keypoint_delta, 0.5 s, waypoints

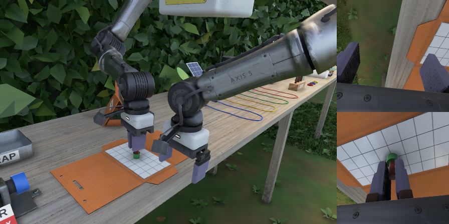R -75 329 594, 0 100 0, -60 0 80, 11. L 46 313 476, -3 100 3, -72 -5 70, 94. Base. Camera 377, 2 35 93, 100 -5 0

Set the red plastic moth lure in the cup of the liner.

R500511500497501504502501497 L500500500 B500500500
